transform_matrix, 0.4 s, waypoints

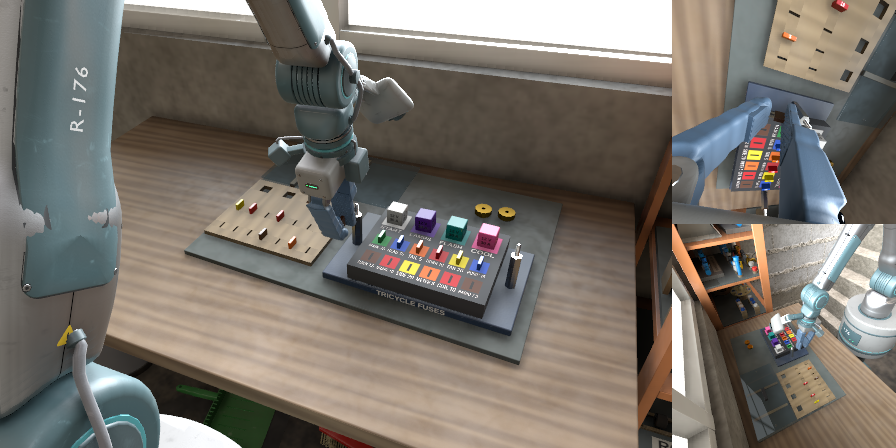R 532 32 92, 21 0 -98, 98 1 21, 17. Base. Camera -29 -254 559, 71 37 -60, 44 -89 -4
matrix: -0.014 0.977 0.211 0.532 1.000 0.013 0.004 0.032 0.002 0.211 -0.978 0.092; gripper: 0.017
base: 0.000 0.000 0.000

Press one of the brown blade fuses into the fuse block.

matrix: -0.030 0.979 0.203 0.535 0.999 0.025 0.024 0.096 0.018 0.204 -0.979 0.054; gripper: 0.000
